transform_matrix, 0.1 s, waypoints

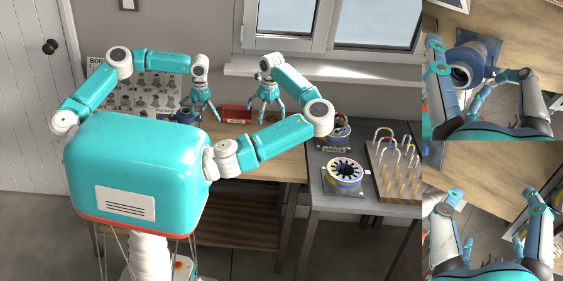R 447 -338 237, 1 1 -100, -13 -99 -1, 123, tips 0 -69 122, 69 0 123, 0 68 123, -67 0 123. L 428 -82 192, 0 0 -100, 93 -36 0, 15, tips 0 15 111, 93 0 111, 0 -13 111, -93 0 111. Camera -933 -469 1247, 74 18 -65, 25 -97 2
right matrix: 0.992 -0.127 0.012 0.447 -0.127 -0.992 0.013 -0.338 0.010 -0.014 -1.000 0.237; gripper: 0.123; thumb: 0.000 -0.069 0.122; index: 0.069 0.000 0.123; middle: 0.000 0.068 0.123; ring: -0.067 0.000 0.123
left matrix: 0.358 0.934 -0.003 0.428 0.934 -0.358 -0.002 -0.082 -0.003 -0.002 -1.000 0.192; gripper: 0.015; thumb: 0.000 0.015 0.111; index: 0.093 0.000 0.111; middle: 0.000 -0.013 0.111; ring: -0.093 0.000 0.111

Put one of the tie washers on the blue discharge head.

right matrix: 0.992 -0.127 0.002 0.448 -0.127 -0.992 0.009 -0.337 0.000 -0.009 -1.000 0.237; gripper: 0.124; ring: -0.068 0.000 0.123
left matrix: 0.359 0.933 -0.002 0.429 0.933 -0.359 -0.002 -0.081 -0.002 -0.001 -1.000 0.188; gripper: 0.000; thumb: 0.000 0.010 0.109; index: 0.092 0.000 0.112; middle: 0.000 -0.007 0.107; ring: -0.092 0.000 0.112
